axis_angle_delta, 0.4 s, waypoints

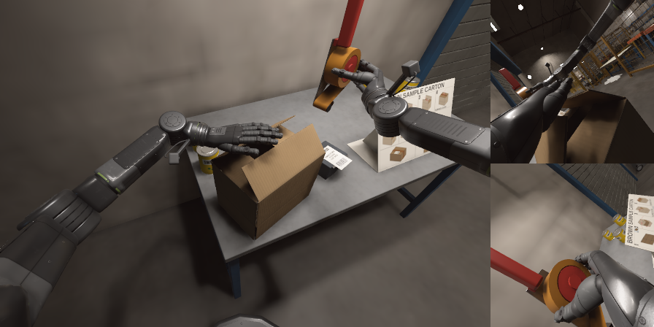R 743 -232 422, 72 70 7, 70 -71 -6, 96, tips 15 -10 123, 20 108 123, 4 105 126, -12 101 122, -27 97 106. L 497 27 263, -2 -66 -75, 2 75 -66, 30, tips 56 -104 74, 26 -143 97, 4 -153 102, -17 -145 98, -40 -122 85. Base. Head 5 47. Camera 75 6 705, 68 6 -73, 9 -100 0

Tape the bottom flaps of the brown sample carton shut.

right position: -0.1 0.4 -5.8; rotation: 0.87 0.45 -0.22 3.9; gripper: 8.7; thumb: -0.1 1.6 0.1; index: -0.2 -2.3 0.5; middle: 0.2 -2.0 0.1; ring: 0.2 -0.6 0.1; little: 0.0 0.1 -0.1
left position: 0.1 0.5 -4.4; rotation: 1.00 -0.02 0.01 3.5; thumb: -0.1 0.0 0.0; index: 0.0 0.1 0.1; middle: 0.0 0.1 0.0; ring: 0.0 0.0 0.0; little: 0.0 0.0 0.0
base: 0.0 0.0 0.0
